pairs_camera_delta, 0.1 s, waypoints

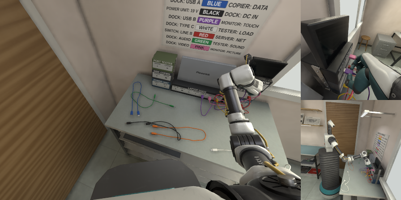R 549 -70 683, 21 17 96, 94 23 -24, 5, tips 18 32 107, 18 59 109, 7 45 63, -10 43 56, -22 42 51. Base. Head -6 51. Camera 1493, 0 -62 -78

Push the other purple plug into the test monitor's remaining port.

position x=+1 y=-4 z=+2 rotation rx=+0.0 ry=+0.0 rz=+0.0 grip=-5 thumb thumb_x=+2 thumb_y=+22 thumb_z=-14 index index_x=+4 index_y=-21 index_z=-15 middle middle_x=+0 middle_y=-1 middle_z=+1 ring ring_x=+0 ring_y=+0 ring_z=+0 little little_x=+0 little_y=+0 little_z=+0 | base forward=+0 left=-1 turn_left=+0.0 | head pan=-0.2 tilt=+0.0
